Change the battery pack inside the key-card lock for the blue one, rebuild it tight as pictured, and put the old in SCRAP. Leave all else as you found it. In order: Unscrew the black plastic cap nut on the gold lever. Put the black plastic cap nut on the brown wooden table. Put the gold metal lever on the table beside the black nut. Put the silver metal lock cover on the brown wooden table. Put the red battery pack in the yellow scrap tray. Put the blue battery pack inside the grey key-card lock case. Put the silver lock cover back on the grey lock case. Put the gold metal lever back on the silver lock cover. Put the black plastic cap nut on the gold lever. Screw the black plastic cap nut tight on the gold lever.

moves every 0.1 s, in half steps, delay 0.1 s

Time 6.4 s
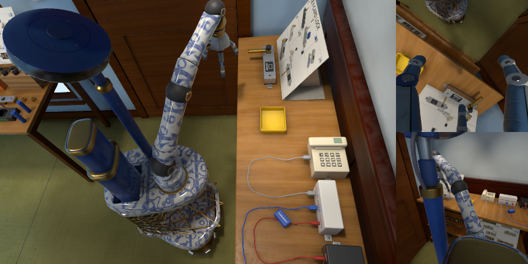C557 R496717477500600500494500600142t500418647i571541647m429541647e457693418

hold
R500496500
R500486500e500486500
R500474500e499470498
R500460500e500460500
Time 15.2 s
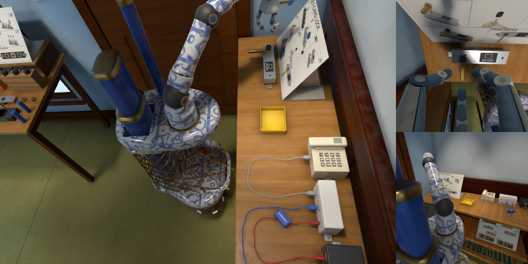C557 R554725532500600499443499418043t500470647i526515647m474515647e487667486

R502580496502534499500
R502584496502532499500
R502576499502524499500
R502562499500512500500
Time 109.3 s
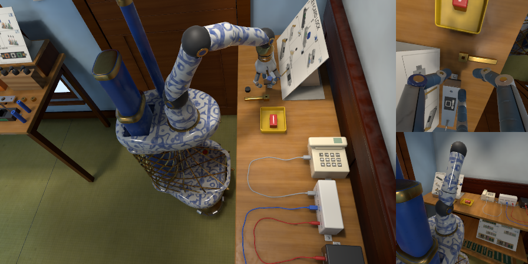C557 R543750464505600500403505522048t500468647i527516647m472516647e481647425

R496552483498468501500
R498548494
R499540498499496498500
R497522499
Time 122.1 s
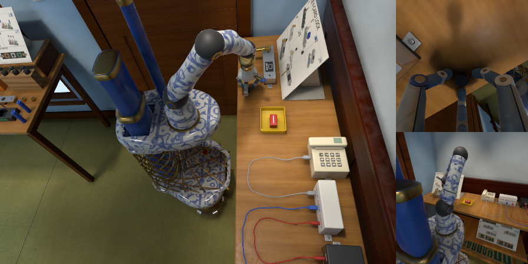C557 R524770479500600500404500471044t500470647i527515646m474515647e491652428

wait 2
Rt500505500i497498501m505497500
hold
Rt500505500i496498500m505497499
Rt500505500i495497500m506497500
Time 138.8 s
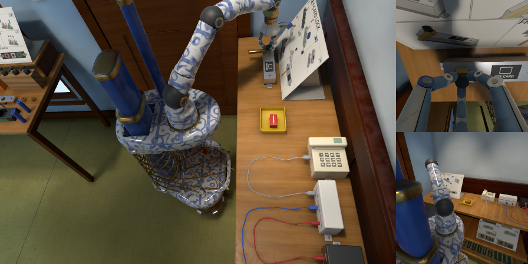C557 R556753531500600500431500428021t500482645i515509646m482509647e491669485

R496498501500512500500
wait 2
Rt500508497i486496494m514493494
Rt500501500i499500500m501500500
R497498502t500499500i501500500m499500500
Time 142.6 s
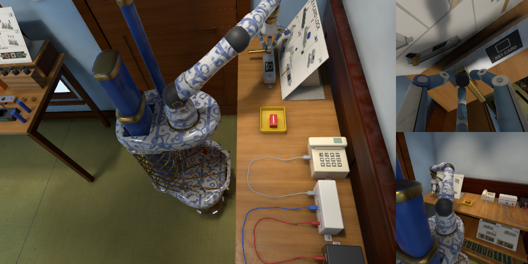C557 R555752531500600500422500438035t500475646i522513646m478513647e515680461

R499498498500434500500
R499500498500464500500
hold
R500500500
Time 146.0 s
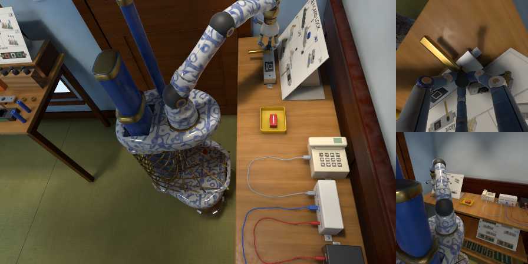C557 R555753531500600500600500501021t500481646i516509645m484508646e500669475

R500496500500616500500
R501496502500616500500
R501496502502616499500
R500496500502614499500
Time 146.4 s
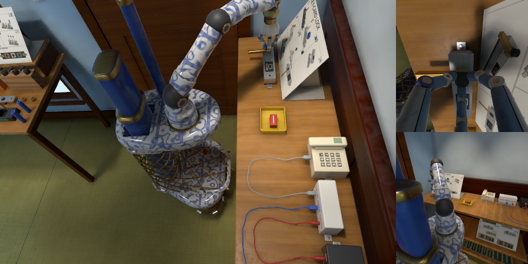C557 R555753531500600500558500419021t500482646i516510645m483509646e496669479

R500496500502614499500i480487487
R500496500500616500500
R500494500500616500500
R500494500500612500500
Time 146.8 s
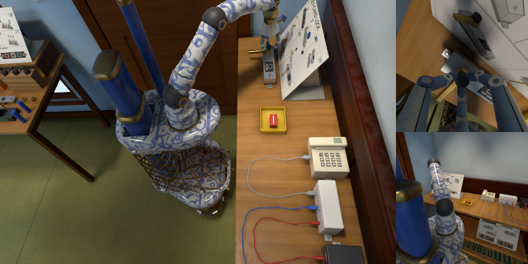C557 R555753531500600500488500401021t500482646i517509646m484509646e493669483

R500494500502592499500
R500496500502566499500e495500503
R500494500499536498500
hold
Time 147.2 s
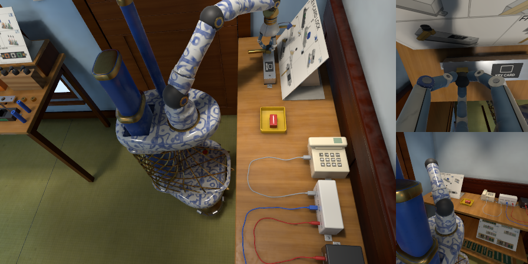C557 R555753531500600500433500426021t500482646i517509646m484509646e492669485

Rt500517492i481489489m520488488
Rt500518491i479487487m522486486
Rt500514493i484490490m517489490
Rt500505498i494496497m506496497
Rt500499500i501500500m499500500
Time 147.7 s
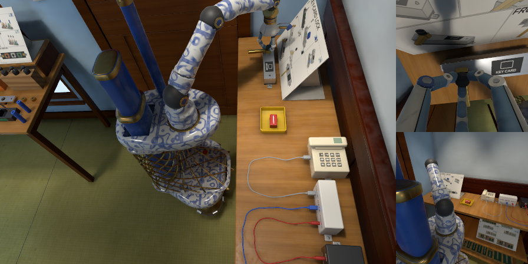C557 R555753531500600500433500426023t500481646i518510646m483510647e492669485

Rt500499500i501500500m499501500
R500498500500496500500t500498500i501501500m499501500
R500500500500476500500t500498499i501501499m499501499
R499500498500452500500t500497499i502501499m498501499
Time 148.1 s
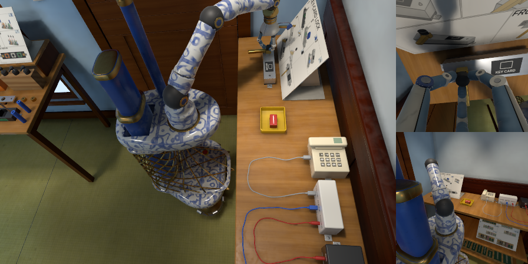C557 R555752531500600500438500421027t500479646i519511646m481511647e492669484

R501500497500422500500t500498500
R500500500498398501500
R500500500498386501500t500499501i501500501m498501501
R499500498500384500500t500498501i501501501
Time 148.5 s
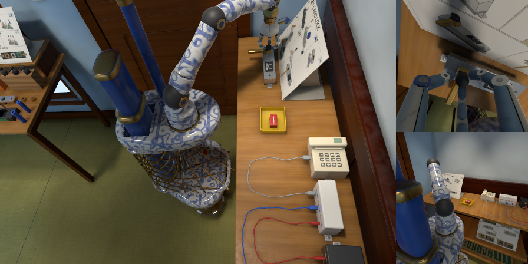C557 R555752531500600500512500401032t500476646i521512646m479512646e494669482

R499500498500386500500
R500500500500386500500
R500500500498384501500
R502498499498384501500
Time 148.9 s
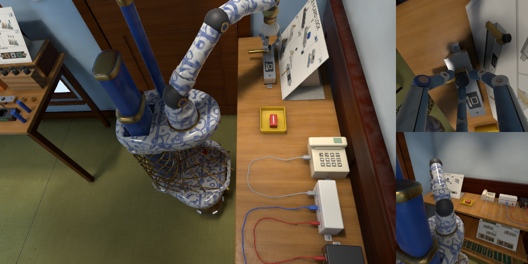C557 R555752531500600500576499435034t500475647i521512646m479512647e497669478

R500498500500384500500
R500500500500386500500
R500500500500386500500
R500500500500384500500
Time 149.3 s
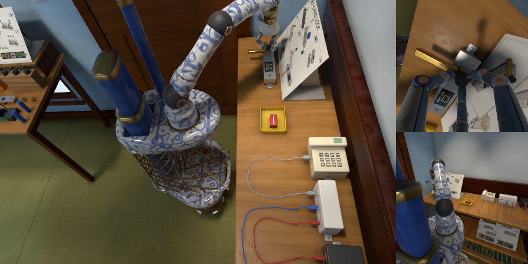C557 R555752531501600500597499524034t500475647i521512646m479512647e500670474

R500498500500384500500
R500498500498384501500
R500500500498386501500e523510480
R499502498498386501500
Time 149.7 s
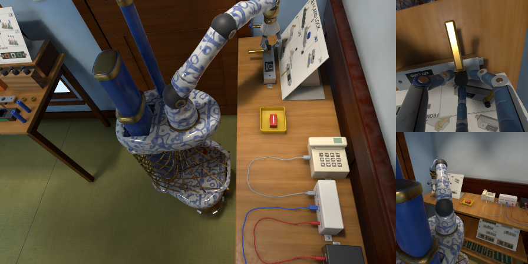C557 R555752531500600500546500589034t500475647i521513646m479512647e504671471

R501500497500384500500
R500500500500384500500
R500500500500384500500
R500498500500386500500
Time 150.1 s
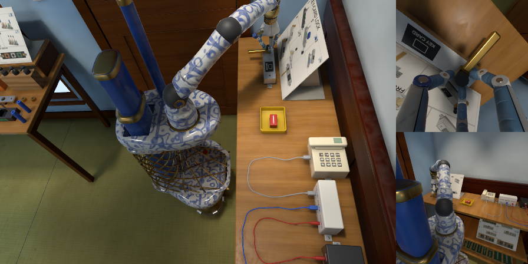C557 R555752531500600500463500593034t500475647i521513646m479512647e508673467

R500500500500386500500
R500500500499384498500
R500500500499384498500
R497500499500384500500
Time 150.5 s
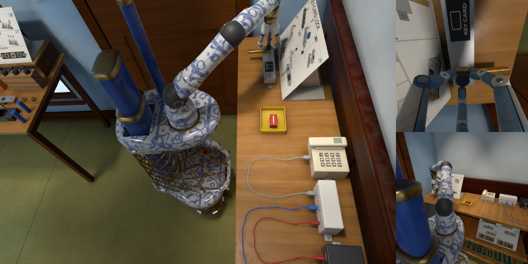C557 R555752531500600500406500534034t500475647i521513646m479512647e511675464

R500500500500386500500
R500498500500386500500e517520486
R500500500499384498500
R502500499499388498500
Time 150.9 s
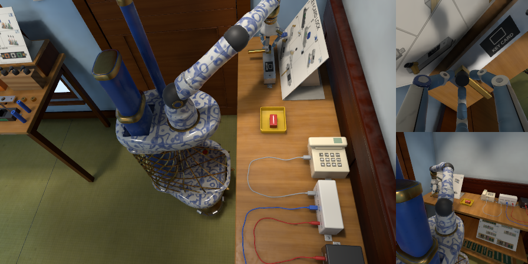C557 R555752531500600500408500462034t500475647i521513646m479512647e514679462

R500500500500408500500
R500498500500434500500
R499500498500464500500
hold
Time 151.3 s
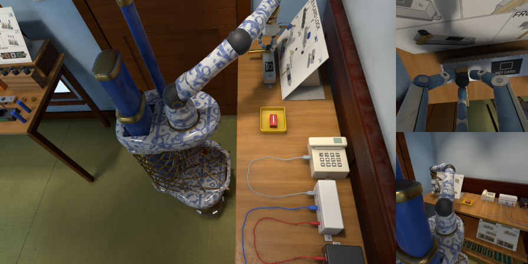C557 R555752531500600500439500421034t500475647i521513646m479512647e516681460

R500500500
hold
Rt500503500i498499501m503498500
R499500498t500505500i496498501m505497500
R499502498t500505500i496498500
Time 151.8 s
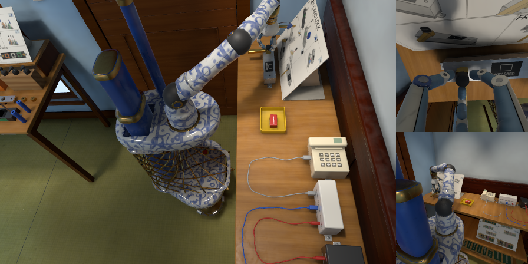C557 R555752531500600500438500421030t500478647i520512647m481511647e516681460

Rt500505500i495497500m505497500
Rt500501500i495497500m501499500
Rt500502499i498499499m503498499
R500500500500504500500t500509496i490494494m512493494
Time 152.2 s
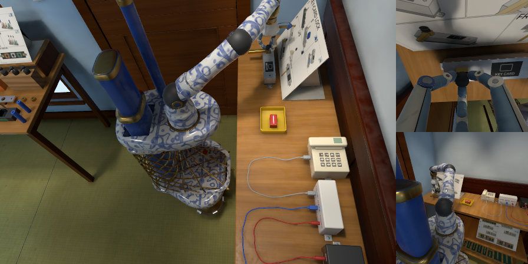C557 R555753531500600500438500421025t500480647i517510647m482510648e516681460

R500500500500522500500t500516492i482489488m520489488
R500500500500548500500t500515493i483490490m519489489
R500498500500578500500
R500496500500602500500i482491490e490488507
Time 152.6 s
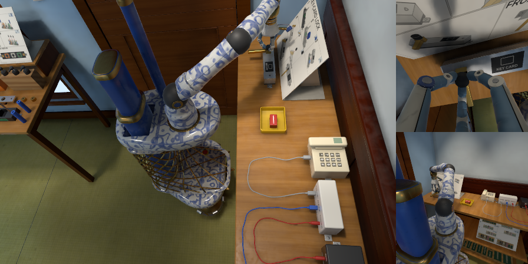C557 R555753531500600500416500446022t500481646i517509646m484510646e514679461

R500496500500614500500t500516492i480489488m520487487
R500498500500616500500t500518491i477488487m522486486
R500498500500616500500t500519491i477488486m524485485
R499496498502614499500m523486485
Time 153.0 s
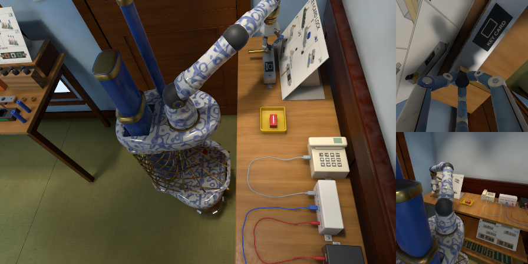C557 R555753531500600500404500526021t500482646i517509646m484509646e512677464

R499496498500614500500
R500496500501616502500
R498496501501616502500
R497496499500616500500
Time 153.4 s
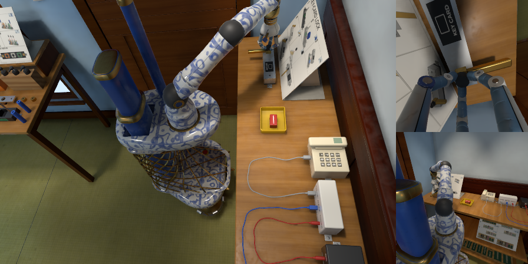C557 R555753531500600500456500590021t500482646i517509646m484509646e508674467

R498496501500614500500
R500496500500614500500
R500496500500616500500e488494511
R498496501502616499500
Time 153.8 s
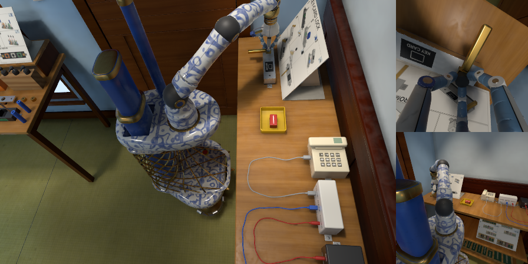C557 R555753531500600500547500588021t500482646i516509646m484509646e505672470

R500496500502614499500
R500496500500614500500
R500496500500616500500
R500496500502616499500
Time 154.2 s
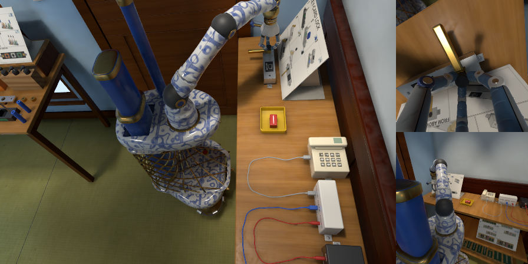C557 R555753531500600500594500533021t500482646i516509646m484509646e502670473

R500496500502616499500
R500496500500616500500
R500496500500614500500
R500496500500614500500
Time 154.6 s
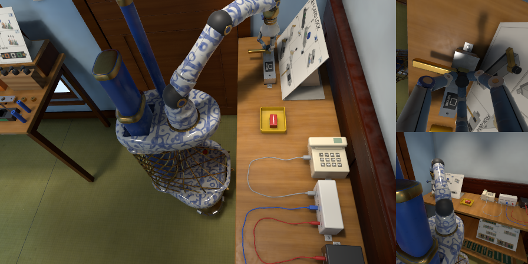C557 R555753531500600500582500443021t500482646i516509646m484509646e498669477

R500496500502616499500
R500496500500616500500
R500496500500614500500
R500496500500614500500
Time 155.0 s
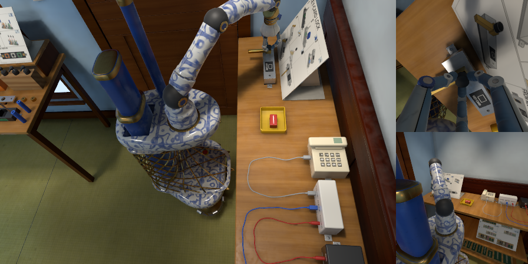C557 R555753531500600500512500401021t500482646i516510646m484509646e495669481

R499496498499616498500
R499496498499612498500
R500496500500592500500
R500496500500566500500
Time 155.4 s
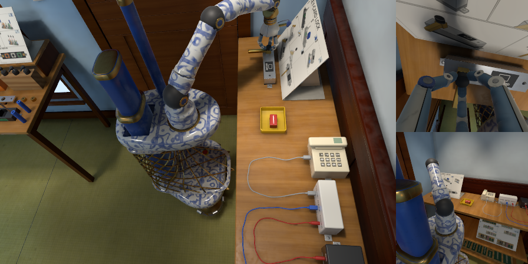C557 R555753531500600500447500415021t500482646i517509646m484510646e492669484

R499494498500536500500
Rt500513494i482492491m516488491
hold
Rt500515492i480491489m518487489
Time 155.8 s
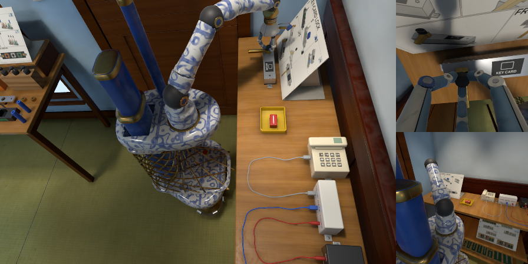C557 R555753531500600500434500425022t500482647i517510646m484509647e491669485

Rt500512494i484492492m515490491
Rt500504498i494497497m506497497
Rt500499500i501500500m500501500
R500496500t500499500i501501500m499501500
R500498500500496500500t500499500i501501500m499501500
R499498498500476500500t500498500i501501500m498501500
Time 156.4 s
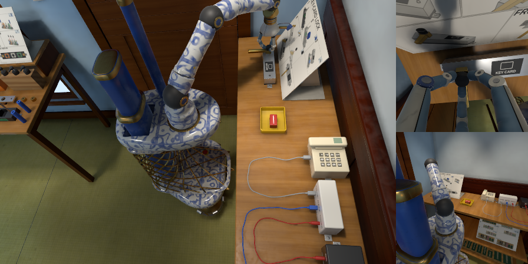C557 R555753531500600500435500424026t500479647i519511647m482511647e491669485

R499500498500450500500t500495499i504502499m496502499
R500500500500418500500t500496500
R500500500500394500500i503501500e519498478
R500498500500382500500m499501500
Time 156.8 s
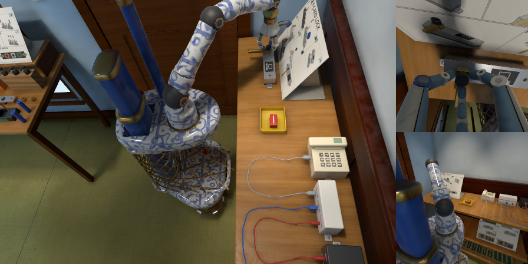C557 R555753531500600500484500401034t500475647i522513646m478512646e494669482

R501498497500382500500
R500500500500404500500
R500500500500430500500
R500500500500462500500
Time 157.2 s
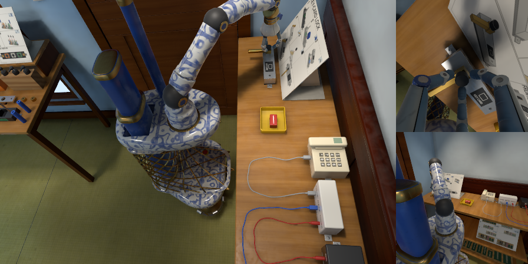C557 R555753531500600500553500415035t500475647i523513647m478513646e496669479

hold
hold
R498500501500500500500
Rt500503500i497499500m502499500
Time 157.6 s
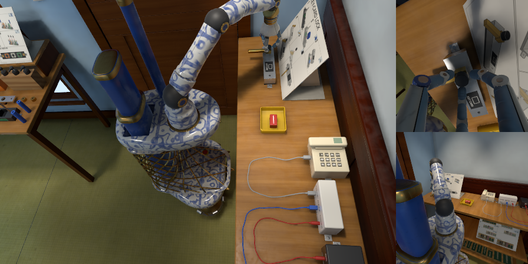C557 R555753531500600500558500418035t500475647i523513647m478513646e497669479

Rt500506500i496498500m504498500
Ri496498500
Rt500506500i496497500m504497500
Rt500503500i496498500m504497500
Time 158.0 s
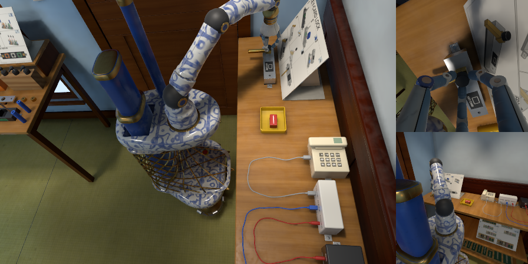C557 R555753531500600500557500418026t500480647i518510647m482511647e497669479

Rt500500499i498499500m499500500
Rt500508496i491495495m508495495
Rt500516492i482490490m517490490
R499500498500504500500t500518491i480488487m521488488
R499498498500526500500t500517492i481489489m520489489
R499498498500552500500i480488488
